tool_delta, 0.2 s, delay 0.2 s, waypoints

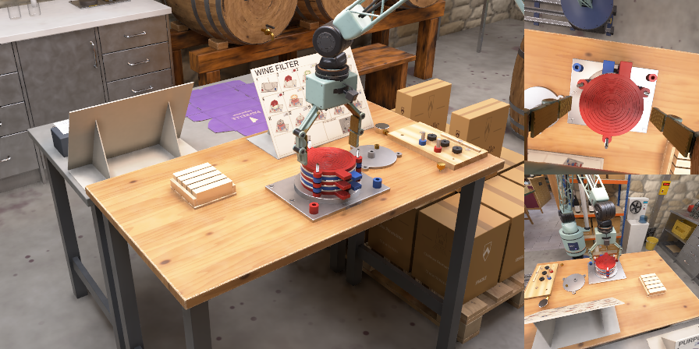R 173 799 1557, -1 100 0, -83 0 -56, 176. Camera 899, -1 48 88, 100 2 0

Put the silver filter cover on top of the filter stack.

R488460465500501480500
